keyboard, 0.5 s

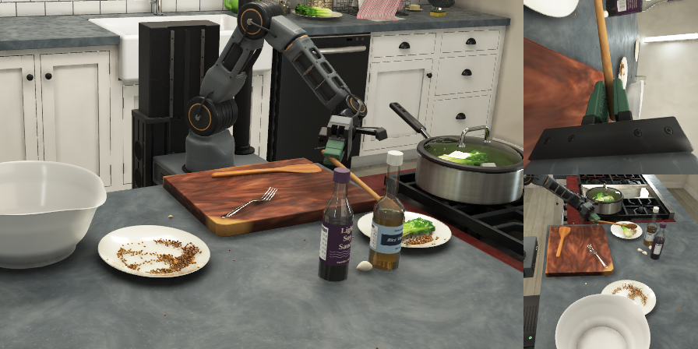R 197 588 1827, -27 34 -90, -8 -94 -33, 11. Camera 1638, 2 33 94, 100 -5 0

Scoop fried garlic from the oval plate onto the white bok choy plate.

> a120 r8 s18 k1 e1 x11
